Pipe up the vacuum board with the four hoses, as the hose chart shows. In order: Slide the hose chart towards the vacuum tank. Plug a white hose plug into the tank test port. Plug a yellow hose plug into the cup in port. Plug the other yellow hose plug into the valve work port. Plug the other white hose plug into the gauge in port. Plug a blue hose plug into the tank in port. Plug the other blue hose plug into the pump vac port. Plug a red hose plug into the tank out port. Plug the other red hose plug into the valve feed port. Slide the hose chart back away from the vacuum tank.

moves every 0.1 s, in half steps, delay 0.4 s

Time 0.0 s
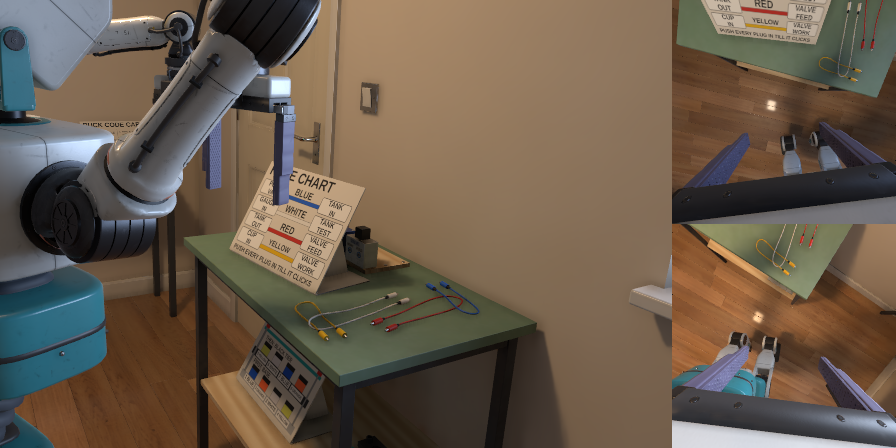C516 R469554470500600500581500442128e483492397 L425560557500600500581500441128e352506551

hold
L506496503503502497500
L516492510510506493500
L530486518518510487500
L543478525525514480500
L551472530528518474500
L554470533529520473500
L556470532529518470500
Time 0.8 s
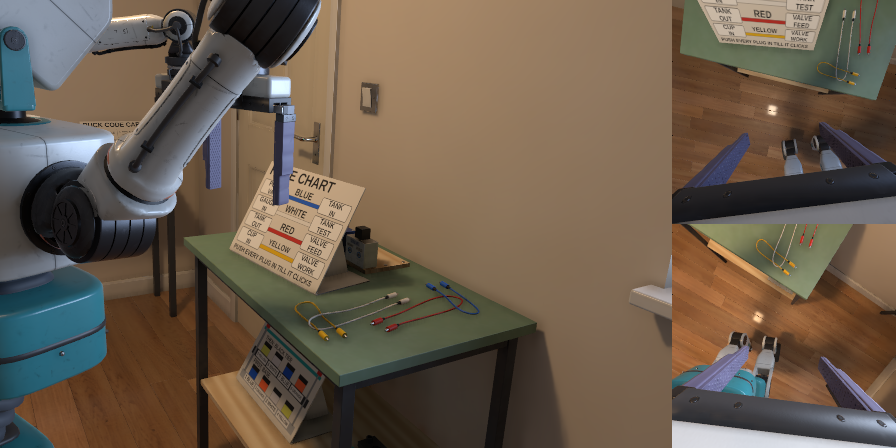C516 R469554470500600500581500442128e483492397 L428559558504600505579500439128e352506550

L554470530529518470500
L548472528525516471500e477498503
L543474522519514474500
L530482515514510483500
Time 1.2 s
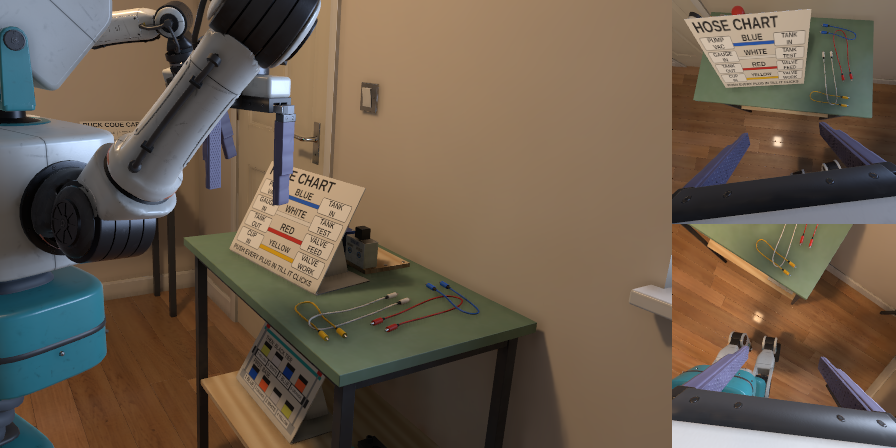C516 R469554470500600500581500442128e483492397 L441552565528592526569500427128e348504550

L517492508507506490500
L507496504
L501498501501500499500
hold
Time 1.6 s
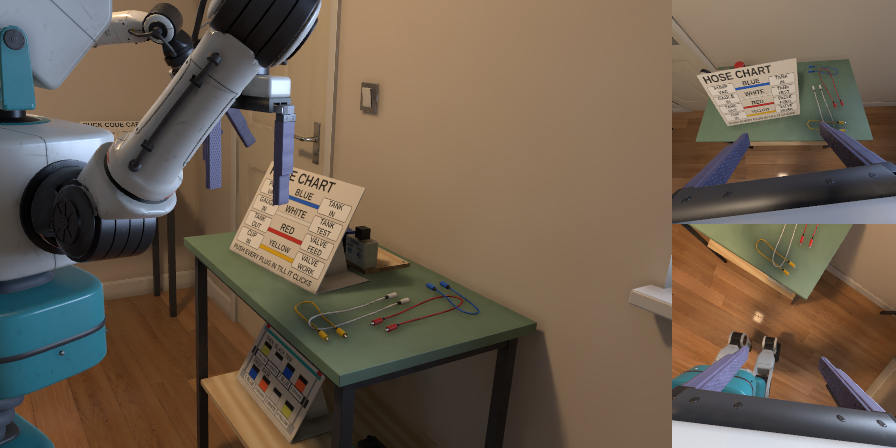C516 R469554470500600500581500442128e483492397 L449547570545582535561500421128e345504551

hold
hold
B500500502
B500500509
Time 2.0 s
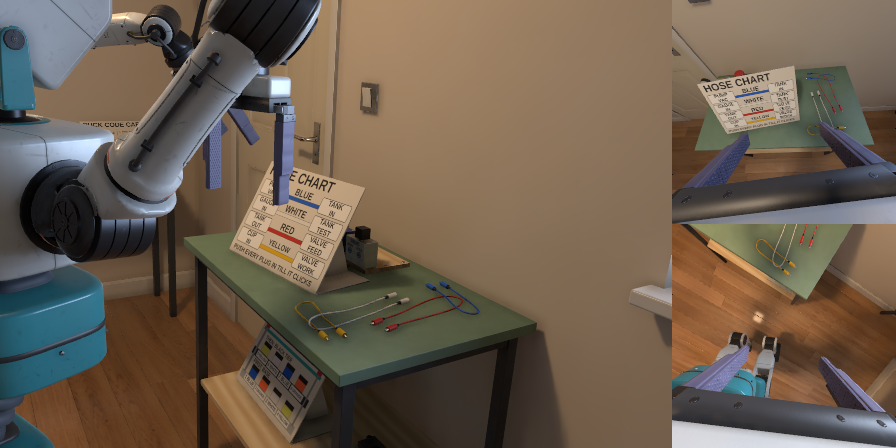C516 R469554470500600500581500442128e483492397 L451546571548580536560500420128e344505551

B500500518
B500500527
R499500501 L499500501 B500500535
B500500543
L497500500 B500500551
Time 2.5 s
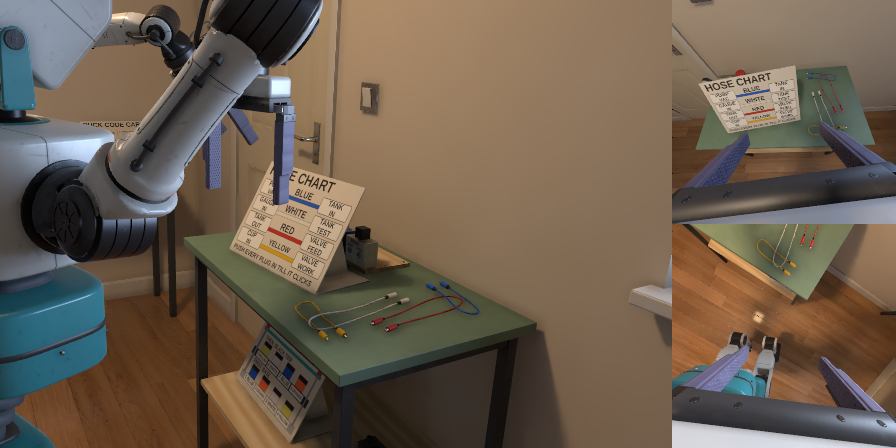C516 R469554471500600500582500442128e484492398 L450546571548580537561500421128e343505551

B500500557
L499500501 B500500563
B500500568
R499500501 B500500573
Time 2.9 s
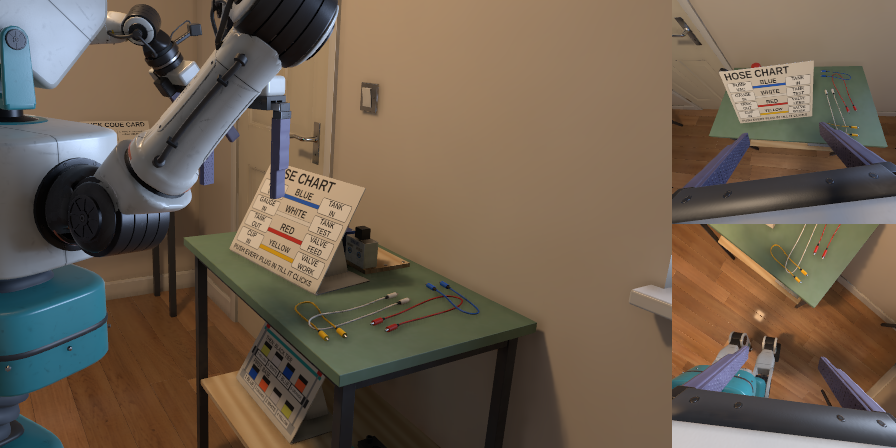C516 R464554482500600500588500453128e489492414 L433546579543580543570500429128e328505544

L499500499 B500500576
B500500579
B500500580
L500500500 B500500580
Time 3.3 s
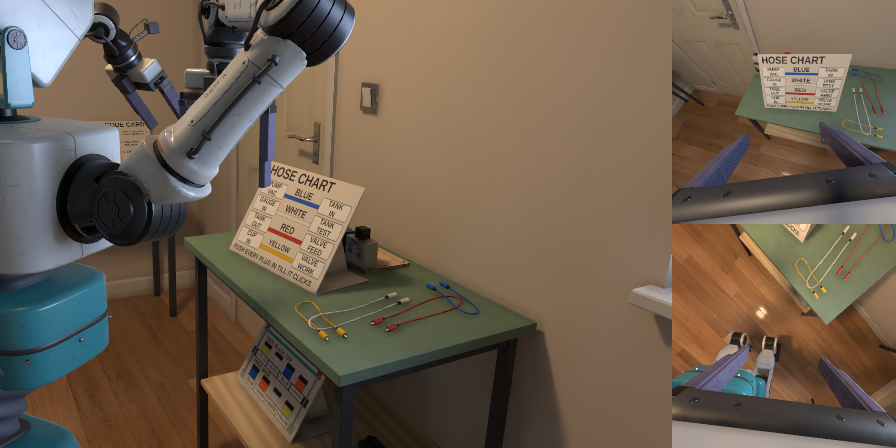C516 R456554496500600500595500469128e492492430 L409546586535580549581500442128e313505535

B500500580
B500500579
B500500576
B500500572
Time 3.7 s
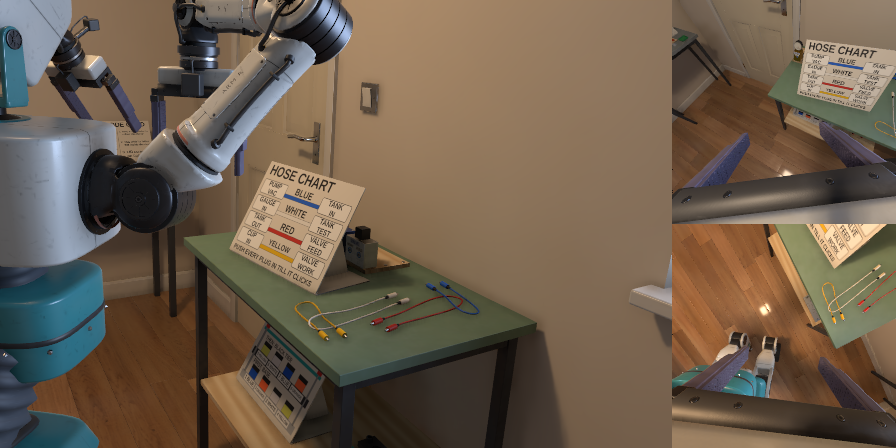C516 R439554515500600500600500496128e490492465 L369546589521580557594500466128e288505511

B500500567
B500500562
B500500556
B500500550
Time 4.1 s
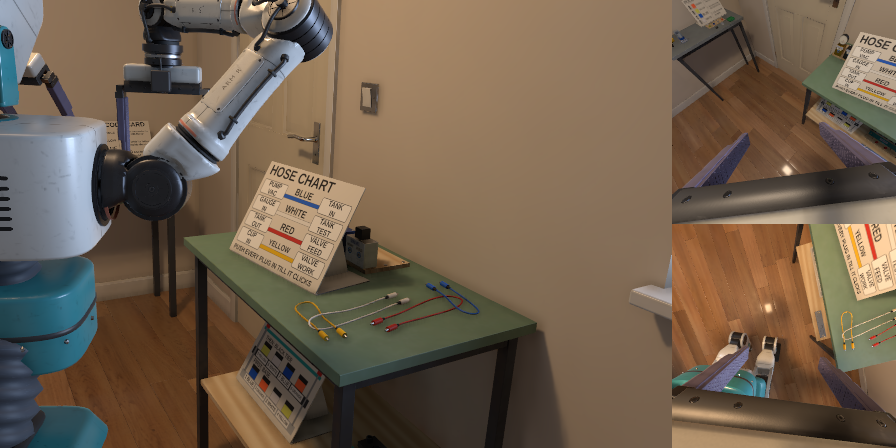C516 R420554527500600500598500519128e482492490 L334546582507580560599500489128e275505487

L501500501 B500500542
R503500500 B500500534
B500500525
B500500517
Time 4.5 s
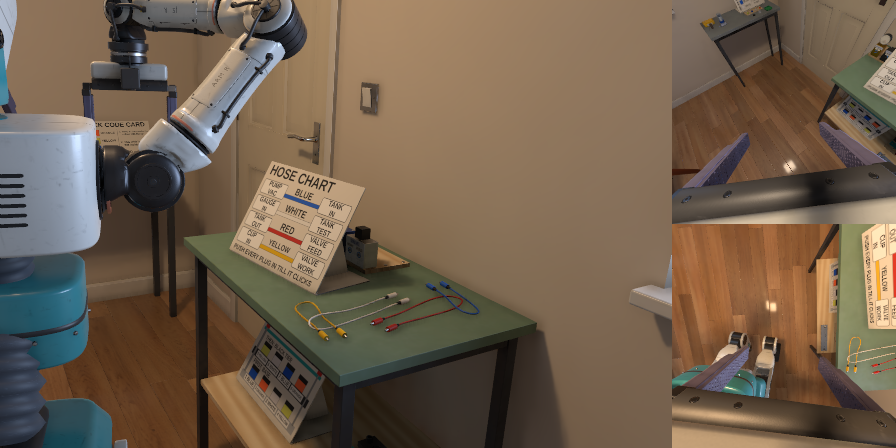C516 R404554533500600500593500537128e472492507 L309546571495580560600500508128e268505468

L503500500 B500500508
B503500499
L501500501 B509500491
B517500483
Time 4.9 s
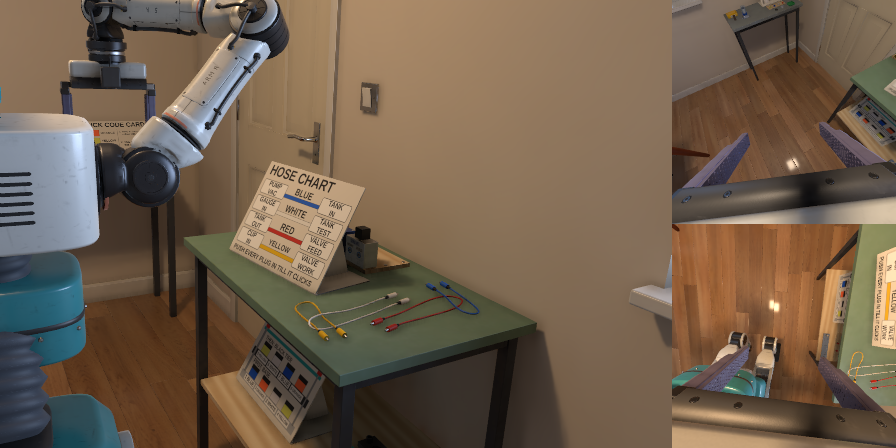C516 R395554534500600500589500546128e467492514 L298546564490580560598500517128e267505459

B525499475
L500502503 B533499467
R501500501 L503500503500502500500 B541499460
R501500501 B547498453
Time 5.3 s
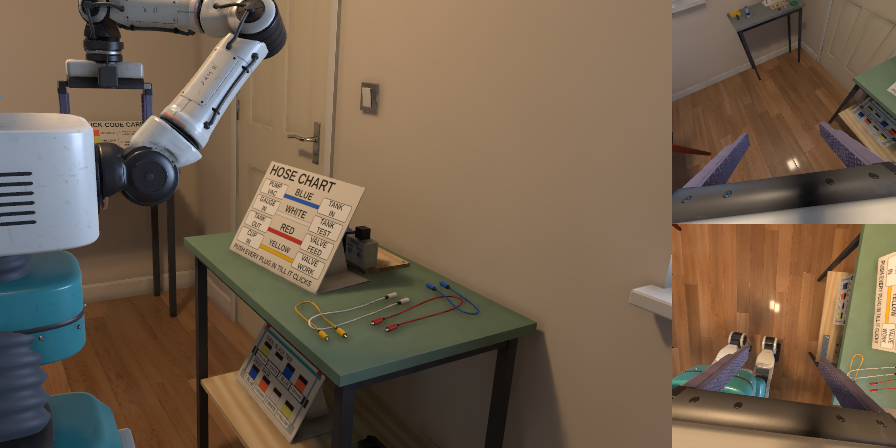C516 R395554535500600500589500546128e467492515 L298546565490579560599500517128e266505462

L500502503 B552497448
B557497443
B562497438
B565496435
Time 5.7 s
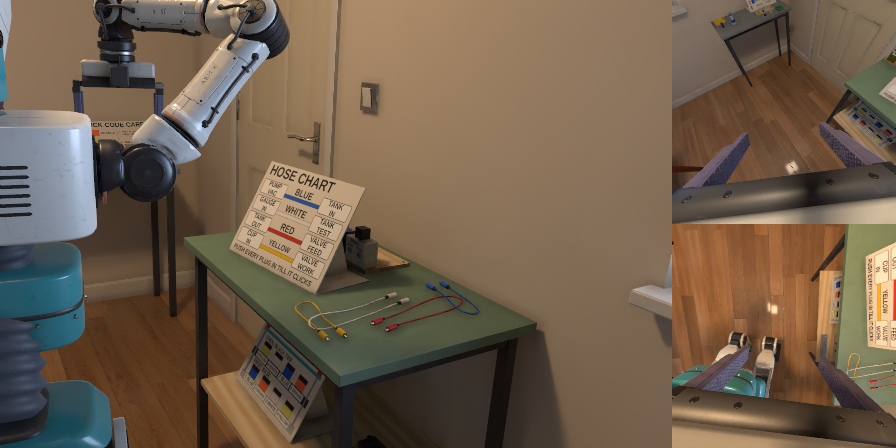C516 R399554548500600500594500535128e468492520 L306546589497579561600500505128e262505495

R501502501 B567496433
B569496431
B569495430
B569495431
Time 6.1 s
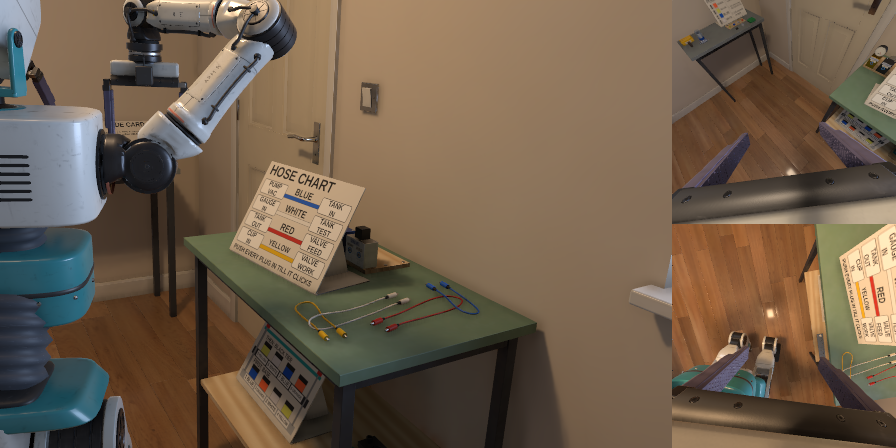C516 R406554565500600500598500520128e470492526 L321546620507579560599500489128e263505528

L503500500 B567496433
B565496435
B562496438
B558497442
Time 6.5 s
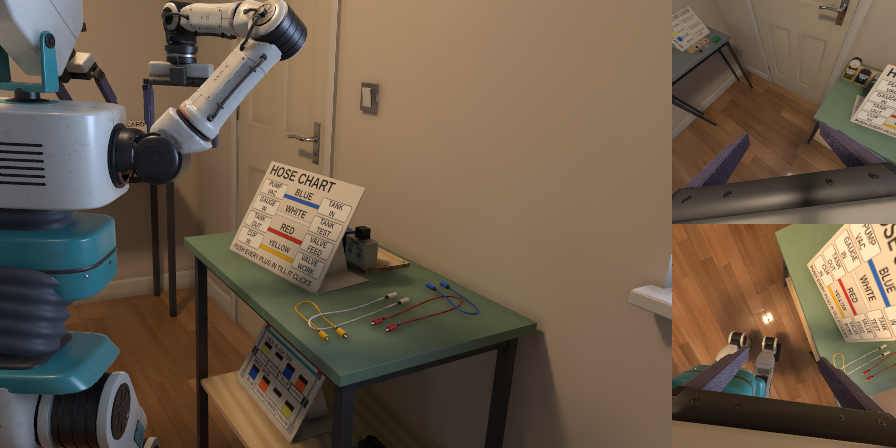C516 R423554587500600500600500496128e476492535 L352547661521580557594500466128e276505592

B552498447
B546498453
L497498497 B540498460
B533499467
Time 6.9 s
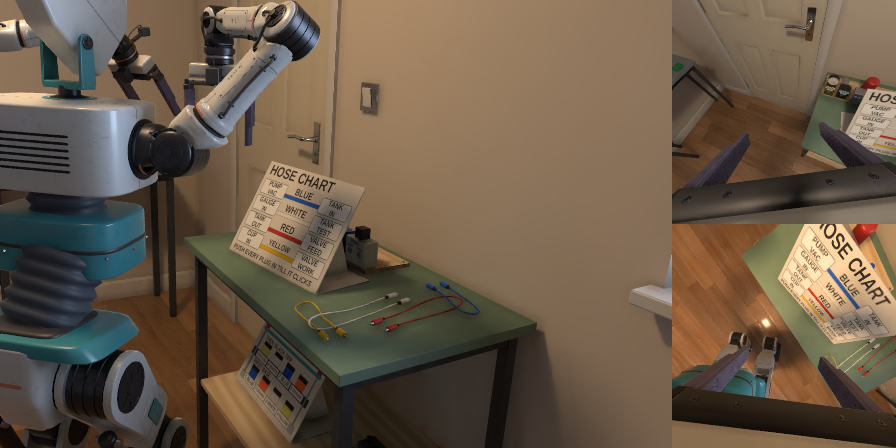C516 R438554601500600500598500479128e480492539 L381547686530580552587500450128e291505625

B526500474
B518500482
R497498500 L497498500 B510500490
hold
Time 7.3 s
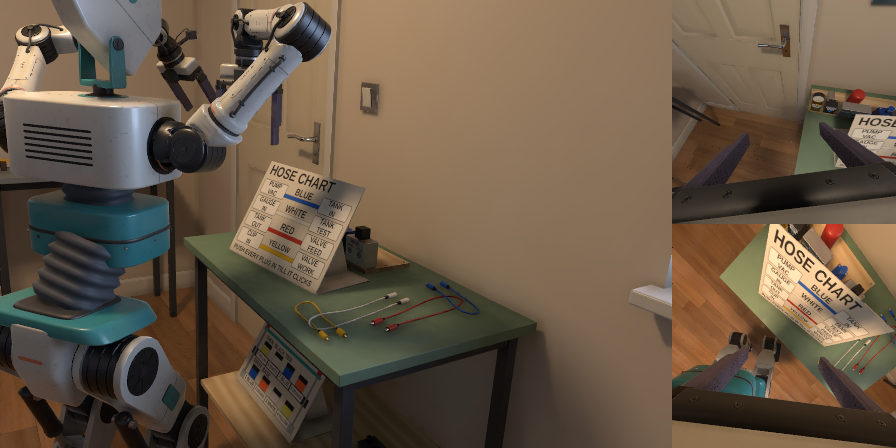C516 R453555611500600500593500464128e486492543 L411547704538580547578500437128e314505660

hold
hold
hold
hold
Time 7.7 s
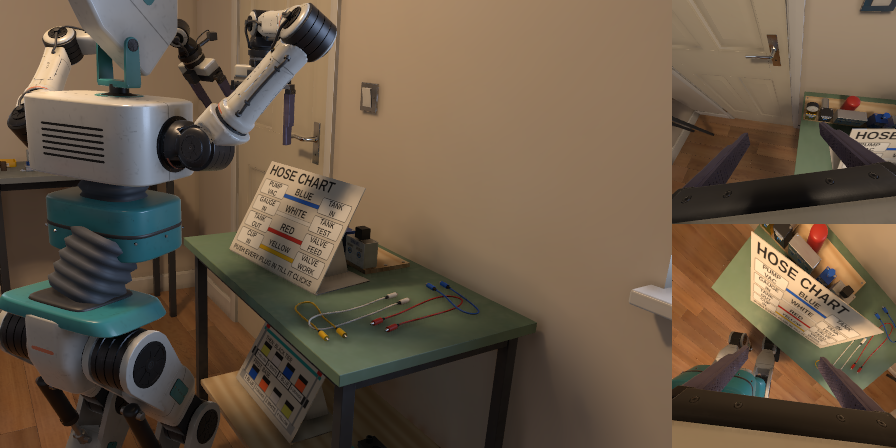C516 R458554613500600500591500459128e487492544 L421547708540580545574500433128e320505667

R510504504494514500460e506504514
R524510510489530500460e512506528
R541518518482550502460e513506541
R551522522477568503500e515510551
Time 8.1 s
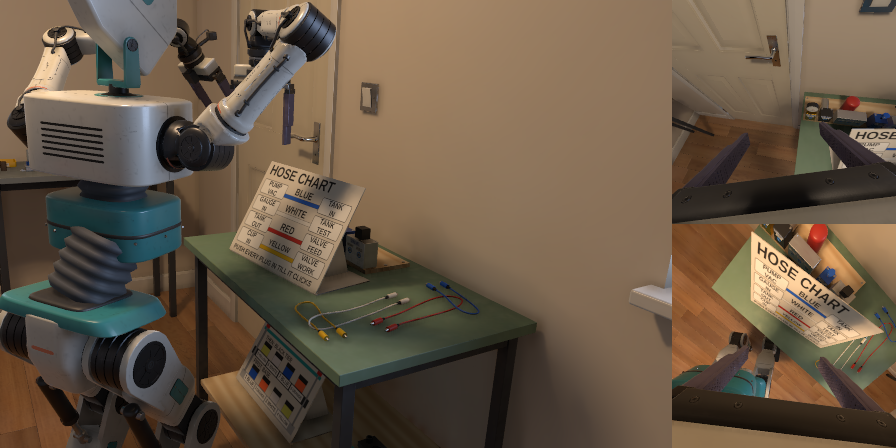C516 R458554613500600500591500459128e487492544 L420546708540579545574500433128e319505667

R556522526476576507460e513512552
R557522527476578510460e522522549
R554522528476580513477e525528543
R554522530479580516500e520526536
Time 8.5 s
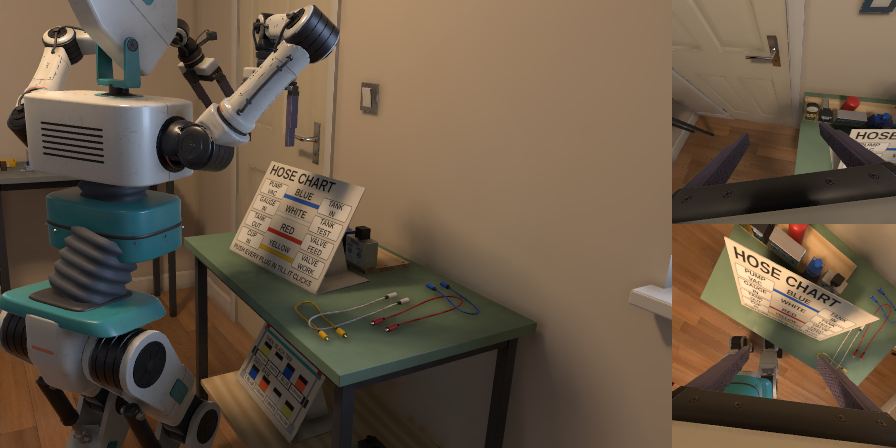C516 R464557616497599490576495435103e490494553 L420546708540579545574500433128e319505667

R554518533480578517500e519526529
R553518535483578520500e520528525
R551518536485580521500e523532517
R551516539485580524500
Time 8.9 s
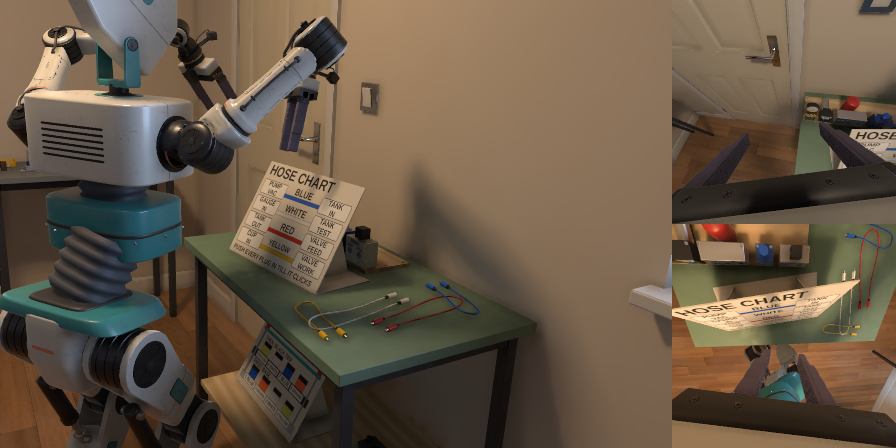C516 R477562622478595478526484405050e494499563 L420547708540579545574500433128e319505667

R550518540488578527500
R546520542489576528500
R533522538492564526500
R517524531493550521500
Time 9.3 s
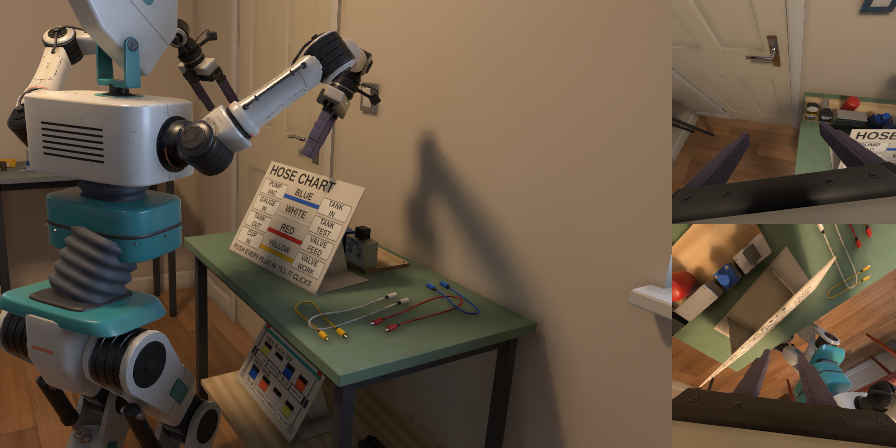C516 R488565630451586487471470409050e499506567 L420546708541579545574500433128e319505667

R503522520496530513500
R493514510
R493506504500502500500
hold
